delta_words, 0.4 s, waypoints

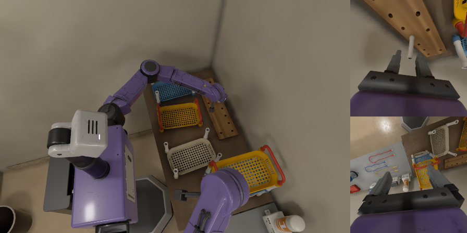R 88 653 73, 0 100 0, -15 0 99, 94. L 239 1060 699, 29 86 43, -83 0 56, 40. Base. Camera 2051, -2 88 47, 100 2 0

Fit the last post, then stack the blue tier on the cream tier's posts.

R right 1 L right 16 down 4 away 43 tipnear 1 ccw 5 tipleft 1 B500500500
